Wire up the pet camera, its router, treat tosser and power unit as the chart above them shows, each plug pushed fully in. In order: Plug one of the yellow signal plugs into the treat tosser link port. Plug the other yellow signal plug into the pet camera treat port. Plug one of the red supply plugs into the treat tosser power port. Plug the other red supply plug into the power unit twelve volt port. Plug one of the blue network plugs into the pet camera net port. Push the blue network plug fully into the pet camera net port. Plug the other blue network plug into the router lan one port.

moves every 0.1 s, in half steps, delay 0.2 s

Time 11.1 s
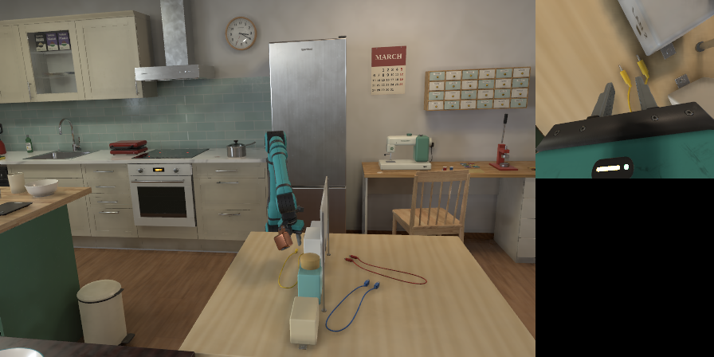C513 R526681702516594530588500453037

R503512506
R503510506
R501510504
R503510503
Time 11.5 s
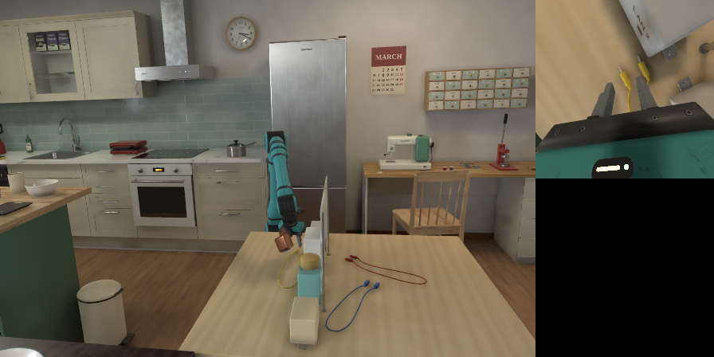C513 R527683703516594530588500453037

R503510503
R502510506
R502510506499500501500
R502512506
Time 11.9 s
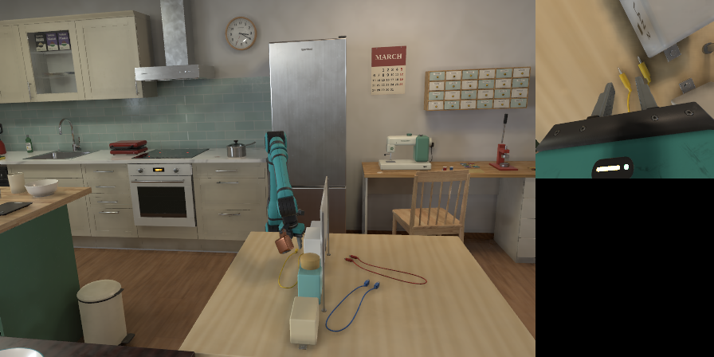C513 R527685703516594530588500453037

R502512506
R501512504
R501508504
R501506502
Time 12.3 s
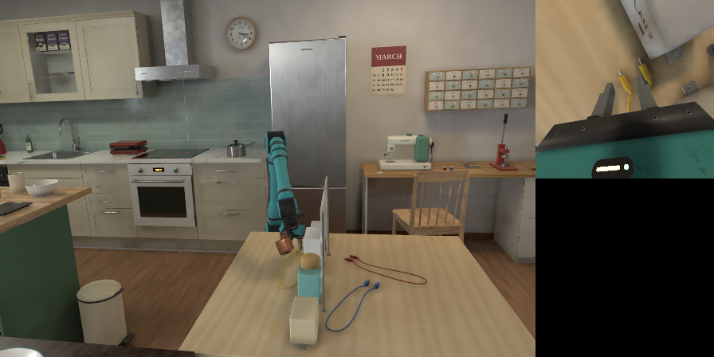C513 R527687704515594530588500453037

R501504502
hold
R500502503
R500502503
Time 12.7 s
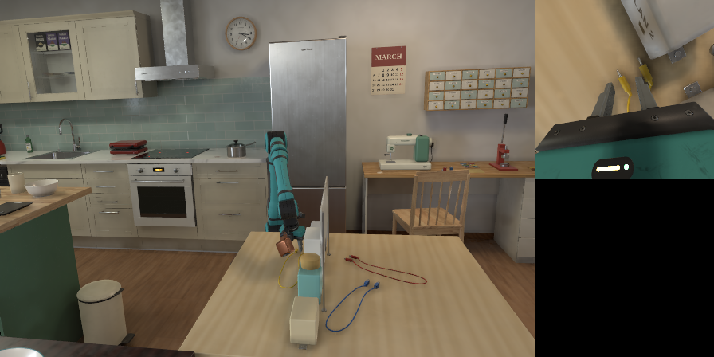C513 R528689704515594530588500453037

R500502503
R500502503
R500502500
R500502500
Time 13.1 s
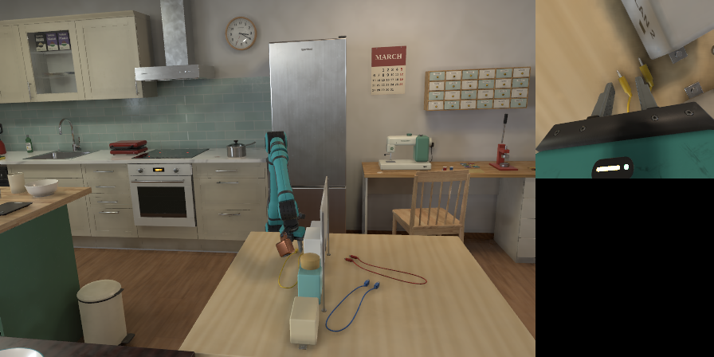C513 R528689704515594530588500453037

R500502500
R500502503
R500502503
R500502503
